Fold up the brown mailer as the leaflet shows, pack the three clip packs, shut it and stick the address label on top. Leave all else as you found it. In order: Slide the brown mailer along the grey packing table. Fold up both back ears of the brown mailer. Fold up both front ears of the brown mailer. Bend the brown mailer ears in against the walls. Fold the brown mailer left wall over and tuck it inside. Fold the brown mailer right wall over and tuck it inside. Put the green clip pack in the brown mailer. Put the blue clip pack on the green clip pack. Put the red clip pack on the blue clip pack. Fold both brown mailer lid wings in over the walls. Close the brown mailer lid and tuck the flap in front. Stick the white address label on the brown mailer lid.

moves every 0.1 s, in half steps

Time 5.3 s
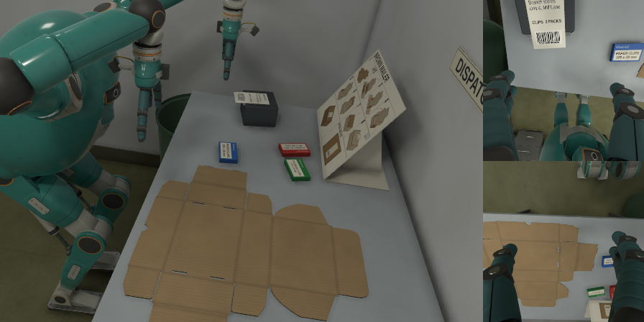C535 R462627463500600500501500600126t500425646i512574647m488574647e413588410 L505633565501600500500500400126t500575645i512426647m488426647e472588631

hold
B500499500
B499496499
B499493499
B498489499
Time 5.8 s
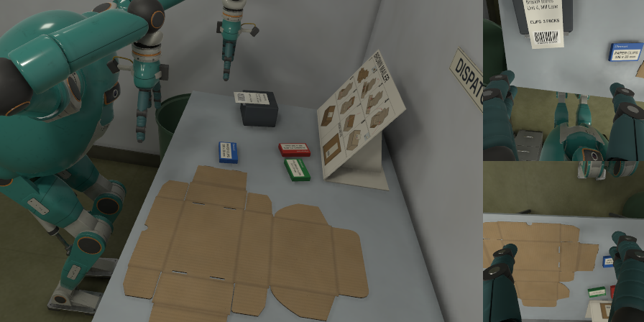C535 R462627462500600499501501600126t500425646i512574647m488574647e413588409 L505633564501600500500500400126t500575645i512426647m488426647e472588629

B497485498
B496482497
B496479497
B496476496
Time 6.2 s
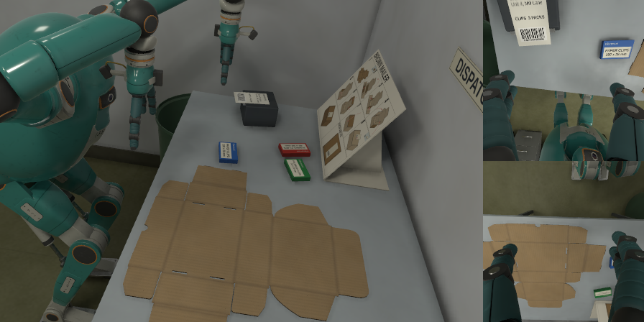C535 R460627454500600499501501600126t500425646i512574647m488574647e410588401 L503633555501600500499500400126t500575645i512426647m488426647e471588621

B495473496
B494470496
B494468496
B493467495
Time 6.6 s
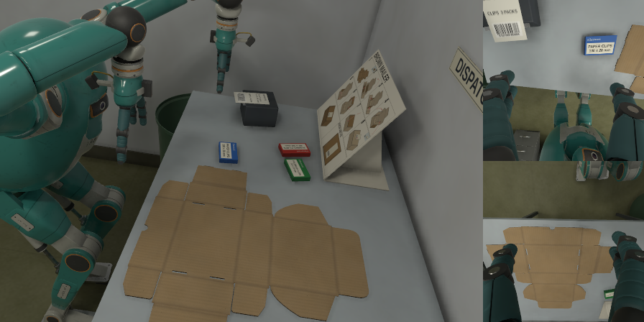C535 R456627440500600500503500600126t500425646i512574647m488574647e406588388 L501633541501600500498500400126t500575645i512426647m488426647e470588607

B493465494
B493463494
B493462495
B492461495
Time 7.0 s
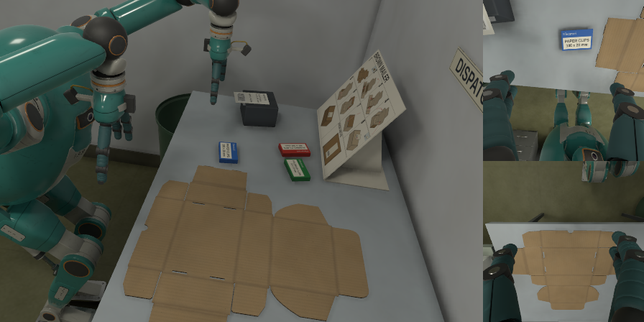C535 R452627423500600500504500600126t500425646i512574647m488574647e400588372 L498633523501600500496500400126t500575645i512426647m488426647e468588590

B492461494
B493461494
B493462494
B493463494
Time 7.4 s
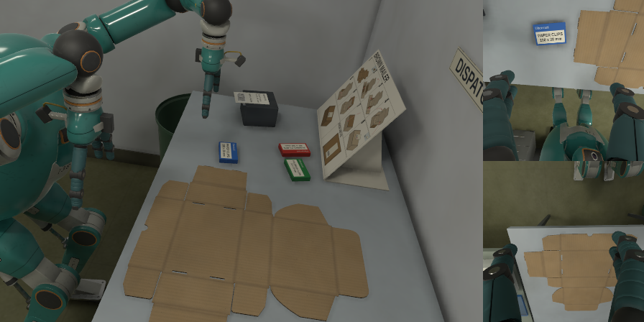C535 R446627405500600500506500600126t500425646i512574647m488574647e394588355 L494633504501600500495500400126t500575645i512426647m488426647e465588572

B493463495
B493464495
B493466495
B493468495
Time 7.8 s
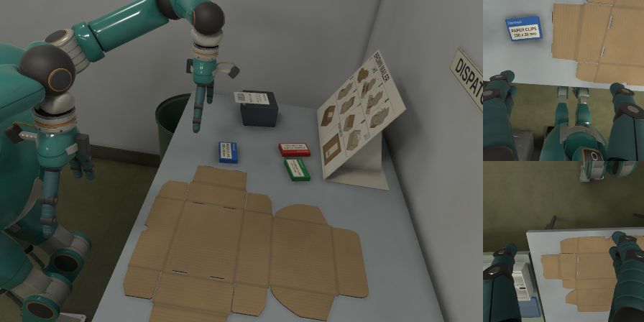C535 R441627388500600500508500600126t500425646i512574647m488574647e388588339 L491633487501600500493500400126t500575645i512426647m488426647e462588555

B494470496
B495473496
B496475496
B496479497
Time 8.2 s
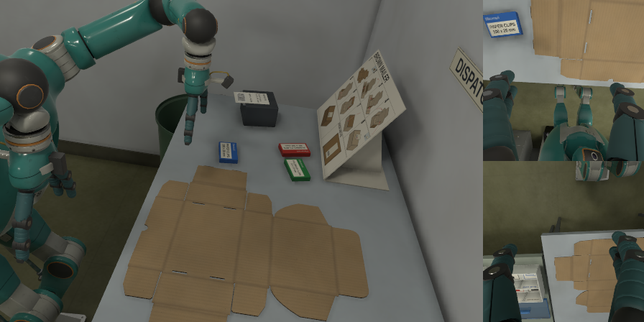C535 R437627376500600500509500600126t500425646i512574647m488574647e383588327 L488633473501600500492500400126t500575645i512426647m488426647e460588542

B496482497
B497485498
B498488498
B499492499
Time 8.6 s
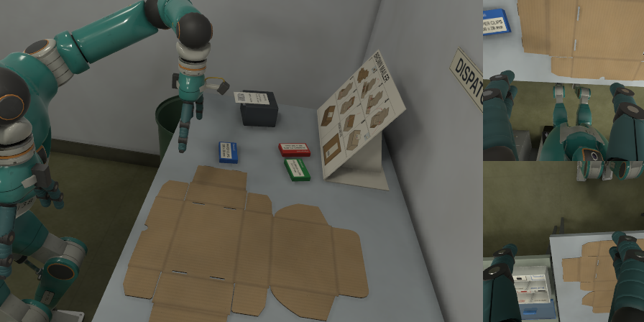C535 R434627368500600500510500600126t500425646i512574647m488574647e380588320 L486633466501600500491500400126t500575645i512426647m488426647e459588534

B499496499
hold
hold
hold
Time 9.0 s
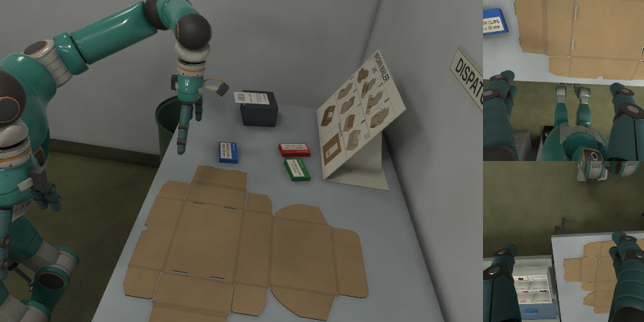C535 R433627368500600500510500600126t500425646i512574647m488574647e380588319 L485633465501600500491500400126t500575645i512426647m488426647e459588533

hold
hold
hold
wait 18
R500494500t500507500i500493500m500493500 L514506502t500492500i500508500m500508500
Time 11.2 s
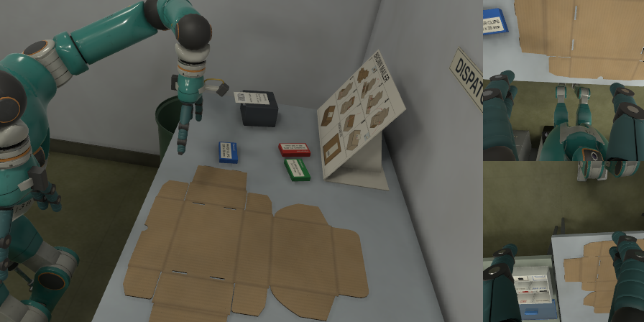C535 R434627368500600500510500600126t500425646i512574647m488574647e380588319 L485633465501600500491500400126t500575645i512426647m488426647e459588533

R500488500t500512500i500488500m500488500 L533514503497500500500t500488500i500512500m500512500
R500486500t500511500i500489500m500489500 L561528505496500502500t500489500i500511500m500511500
R500488500t500509499i500490499m500490499 L585538505494500500500t500491500i500511500m500511500
R500492500t500507500i500489500m500489500 L599546508494500500500t500493500i500511500m500511500
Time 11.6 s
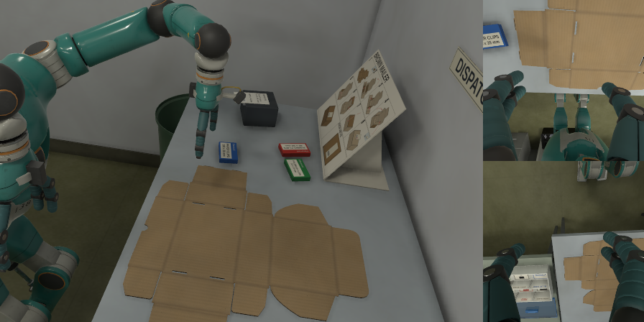C535 R433625368500600499510500600106t500438646i512561647m488561647e379586320 L498639466500600497491497400106t500562646i512439647m488439647e462593531

Rt500506500i500489500m500489500 L602546507494500500500t500494500i500511500m500511500
Rt500506500i500488500m500488500 L602546507492500500500t500494500i500511500m500511500
Rt500507500i500489498m500489498 L594540505493500499500t500494500i500511498m500511498
Rt500507499i500489493m500489493 L572530504496498499500t500493500i500511494m500511494
